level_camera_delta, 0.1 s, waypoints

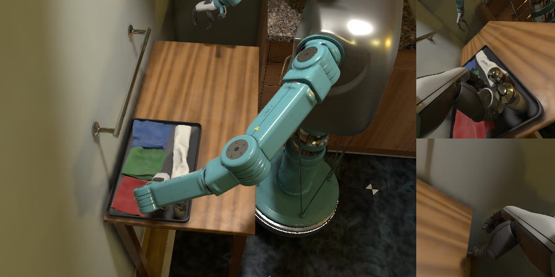R -27 985 1331, -13 99 6, -88 -14 45, 45, tips 15 16 124, 21 77 125, 4 77 125. L -138 1051 543, 0 100 0, 0 0 -100, 45, tips 15 -16 124, 21 -75 125, 4 -76 125. Base. Camera 1107, 0 81 59, 100 0 0

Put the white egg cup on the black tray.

R500500500500501500499t500500500i500499500m500499500 L500500500499500500507t500502500i500495500m500496500 B500500500
